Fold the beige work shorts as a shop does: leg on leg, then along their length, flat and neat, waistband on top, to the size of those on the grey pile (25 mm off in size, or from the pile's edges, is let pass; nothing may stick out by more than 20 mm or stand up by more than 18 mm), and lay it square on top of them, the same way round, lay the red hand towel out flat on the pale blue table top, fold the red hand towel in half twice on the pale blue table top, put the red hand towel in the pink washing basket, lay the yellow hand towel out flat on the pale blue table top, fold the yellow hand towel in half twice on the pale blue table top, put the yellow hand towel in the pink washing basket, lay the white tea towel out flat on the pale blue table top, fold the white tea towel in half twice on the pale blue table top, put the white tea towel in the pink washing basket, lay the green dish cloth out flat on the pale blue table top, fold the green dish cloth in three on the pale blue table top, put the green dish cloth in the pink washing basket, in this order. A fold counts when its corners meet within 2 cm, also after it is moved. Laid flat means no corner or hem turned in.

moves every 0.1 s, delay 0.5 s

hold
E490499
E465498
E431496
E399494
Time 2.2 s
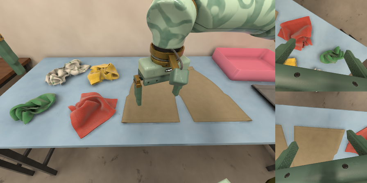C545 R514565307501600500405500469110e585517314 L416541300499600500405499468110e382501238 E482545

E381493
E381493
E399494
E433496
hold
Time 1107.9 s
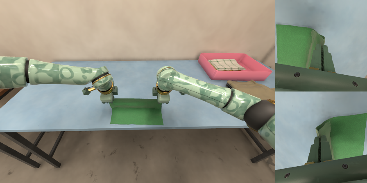C542 R527614359500592539501539408002e586567296 L464615358500592539499461592002e410536299 E500542

R500508488 L501508489503501500500
R500507488502501500500 L500508488
R500507487 L500508487501500500500
R500508487502500500500 L501509487501500500500e494510498
R501508487 L501509488
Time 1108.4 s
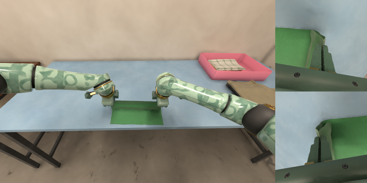C542 R527619358500590543500543410002e588571294 L465621358500590543500457590002e409539299 E500542

R501508488501500500500 L500508489501500500500
R500507490 L500506491
R500505493 L500505492501500500500
R500502496 L500503496
hold
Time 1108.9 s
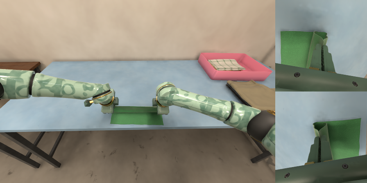C542 R527623352501589546500546411002e590573291 L465625352500589546501454589002e407541298 E500542

hold
hold
R500501498501500500500 L501501497
R500503495 L501503495
R500505492 L500505492
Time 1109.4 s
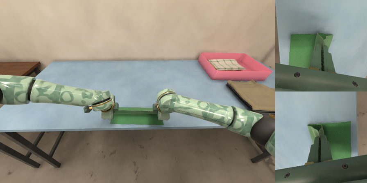C542 R527626347501589546500546411002e592575289 L465628348500588547501453588002e406544298 E500542

R500506490 L500505490e495508497
R500506489 L501506489e496511497
R500506490501501501500 L501507489e496510497
R500506492 L500506492
R500504493 L500504494
L500502496
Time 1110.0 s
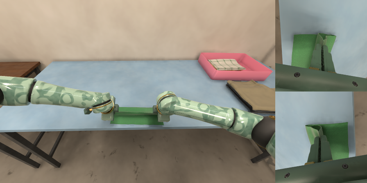C542 R527628345501588547500547412002e592576288 L465630345500588547501453588002e405546297 E500542

hold
R500500500
hold
L500499500
hold
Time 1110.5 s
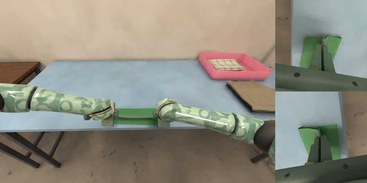C542 R527631341500588547498547412002e593578287 L466633341500588547501453588002e404549297 E500542

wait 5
R500501497 L500501498500501500500
R500503494 L501503497
R501503493 L501503496500501500500
R501503494 L501503496
L501502497
hold
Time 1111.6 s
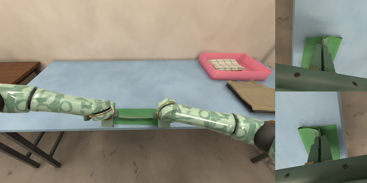C542 R527632341500588547498547412002e593579286 L466633341501588547501453588002e404549297 E500542

hold
hold
hold
R500499499496500500510 L500499499497500500510
R499499498493500500520 L500499498494500500520
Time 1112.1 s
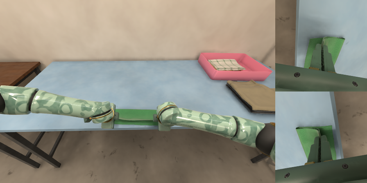C542 R528633338501588547498547412002e594579285 L466634340501588547502453588002e404550296 E500542

R499499498492500500500 L500499498493500500500
R500499497492501500510 L500499497492500500511
R500498496491500500500 L500499496491500500500
R500499496490500500511 L501499496491500500511
R500499495490500500500 L500498496491500500500
R500499495491500500511 L500498494490500500511
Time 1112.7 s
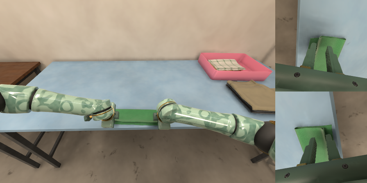C542 R527633338501592540498540408022e593578287 L466634339501591541502459591022e405550297 E500542

R500499494491500500500 L500499493490500500500
R500499493491500500500 L501499494491500500500
R500499495494500500500 L501499496
L500499498498500500500
hold
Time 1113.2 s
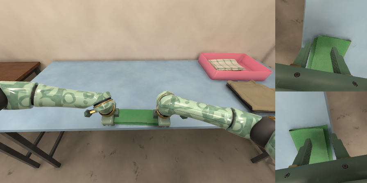C542 R527632336501597524498524403054e591576289 L466634337500597524502476597055e406548297 E500542

hold
hold
R501492500498500500497 L500492499498500500497
R501485501495500500495 L500485499495500500495
R501482501494499500500 L500482499494499500500e503486502
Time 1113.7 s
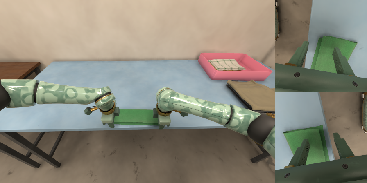C542 R527632334500599515498515401054e590575291 L466634335500599516502484599055e407548298 E500542

R500484501495499500500 L501484498495499500500
R500489500497500500500 L501489499
R500495500 L500496499499500500500
hold
hold
L500499500
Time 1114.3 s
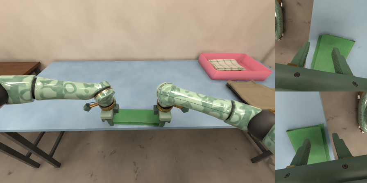C542 R528627335500600509499509400049e590570293 L466628335500600509501491600050e407543298 E500542

hold
hold
hold
hold
hold
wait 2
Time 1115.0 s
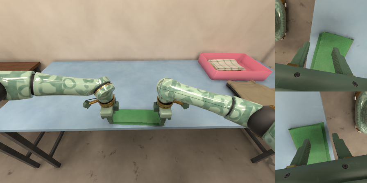C542 R528625335500600507499507400049e589569293 L466627335500600507501493600050e407543298 E500542

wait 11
R498500504499500500496 L501500504499500500495
R496501509497500500486 L503501510497501500486
R494502515496501500500 L505502516496501500500
R493504518496502500493 L506503519496501500492
R494506518497501500500 L506505520497501500500
R496508515498501500495 L505509520498501500496
R497513512 L503513516
R499517508500500500500 L502516512
R500516504 L501516506
